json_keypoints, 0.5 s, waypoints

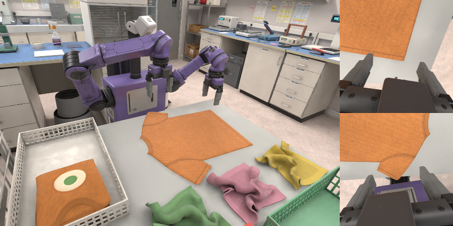R 356 -39 959, 0 0 -100, 0 -100 0, 94. L 414 245 878, -2 0 -100, -98 19 2, 94. Base. Camera 1013 -487 1319, -68 53 -51, 59 81 5
{"right": {"points": [356.2, -39.4, 1078.8, 356.1, 17.7, 958.8, 356.2, -96.3, 958.8]}, "left": {"points": [416.9, 244.7, 998.4, 358.2, 256.0, 879.8, 470.1, 234.0, 877.1]}, "base": [0.0, 0.0, 0.000]}

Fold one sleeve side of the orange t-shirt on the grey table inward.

{"right": {"points": [353.5, -38.1, 1075.7, 350.5, 18.8, 955.8, 356.6, -95.0, 955.7]}, "left": {"points": [414.1, 245.9, 1001.4, 358.4, 258.2, 881.4, 469.9, 234.3, 881.3]}}
